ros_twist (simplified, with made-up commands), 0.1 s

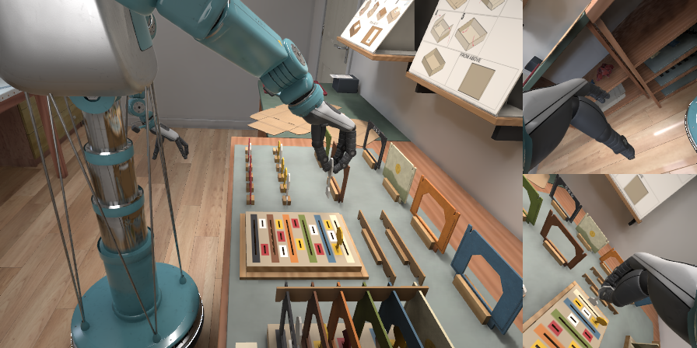R 489 -369 1016, 7 -10 -99, 100 -1 7, 0, tips 15 39 124, 21 55 125, 4 52 125. L 144 310 718, -1 0 -100, -100 0 1, 96, tips 15 12 123, 21 -106 124, 4 -106 125. Base. Camera 211 -911 1317, 21 85 -49, 98 -21 5

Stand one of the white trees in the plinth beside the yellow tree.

right_twist: {linear: {x: 0.027, y: -0.109, z: -0.132}, angular: {x: -0.02, y: 0.01, z: 0.04}}
right_gripper: {position: 0.000}
right_thumb: {thumb_x: 0.000, thumb_y: 0.000, thumb_z: 0.000}
right_index: {index_x: 0.000, index_y: 0.000, index_z: 0.000}
right_middle: {middle_x: 0.000, middle_y: 0.000, middle_z: 0.000}
left_twist: {linear: {x: 0.000, y: 0.000, z: 0.000}, angular: {x: 0.00, y: 0.00, z: 0.00}}
left_gripper: {position: 0.096}
left_thumb: {thumb_x: 0.000, thumb_y: 0.000, thumb_z: 0.000}
left_index: {index_x: 0.000, index_y: 0.000, index_z: 0.000}
left_middle: {middle_x: 0.000, middle_y: 0.000, middle_z: 0.000}
cmd_vel: {linear: {x: 0.000, y: 0.000}, angular: {z: 0.00}}
